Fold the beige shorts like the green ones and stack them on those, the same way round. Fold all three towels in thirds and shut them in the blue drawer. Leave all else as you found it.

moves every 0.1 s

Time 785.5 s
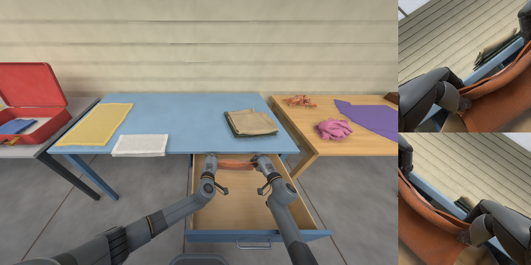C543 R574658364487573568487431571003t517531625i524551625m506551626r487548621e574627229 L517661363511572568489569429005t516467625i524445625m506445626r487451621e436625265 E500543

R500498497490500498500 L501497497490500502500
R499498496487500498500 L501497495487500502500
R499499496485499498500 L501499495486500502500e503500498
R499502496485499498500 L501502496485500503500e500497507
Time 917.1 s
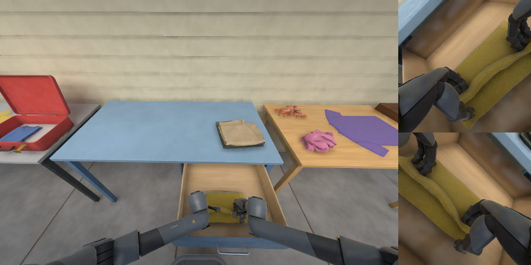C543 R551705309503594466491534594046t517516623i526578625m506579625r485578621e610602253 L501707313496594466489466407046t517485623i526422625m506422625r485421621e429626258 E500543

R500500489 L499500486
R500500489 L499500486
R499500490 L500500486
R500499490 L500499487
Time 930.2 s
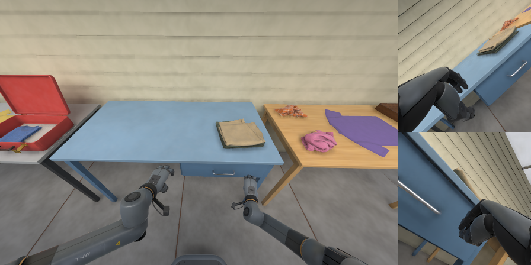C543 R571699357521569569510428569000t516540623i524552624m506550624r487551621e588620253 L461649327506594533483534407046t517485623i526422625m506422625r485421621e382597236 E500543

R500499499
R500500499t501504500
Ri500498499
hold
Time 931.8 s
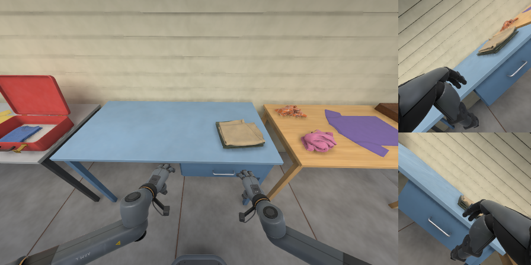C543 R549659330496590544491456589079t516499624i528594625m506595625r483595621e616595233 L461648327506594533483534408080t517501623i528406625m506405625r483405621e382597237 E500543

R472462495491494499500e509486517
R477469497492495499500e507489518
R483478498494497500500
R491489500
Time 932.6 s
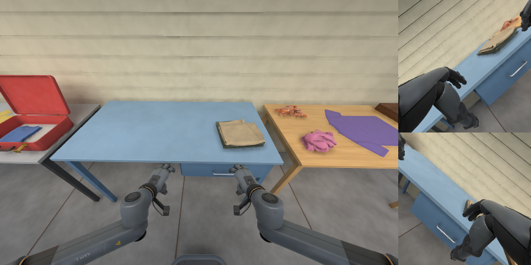C543 R539647328494594534485466593080t516499624i528595625m506595625r483595621e619591240 L461648327506594533483534407080t517501623i528406625m506405625r483405621e382597236 E500543

hold
hold
hold
hold
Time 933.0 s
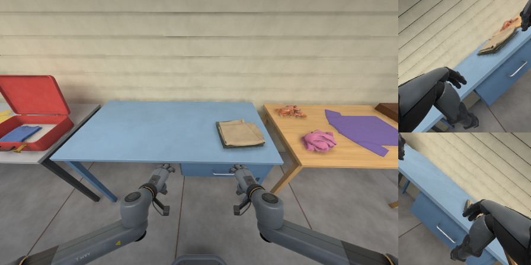C543 R539647328494594534485466593080t516499624i528595625m506595625r483595621e619591240 L461648327506594533483534407080t517501623i528406625m506405625r483405621e382597236 E500543

hold
hold
hold
hold
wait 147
done
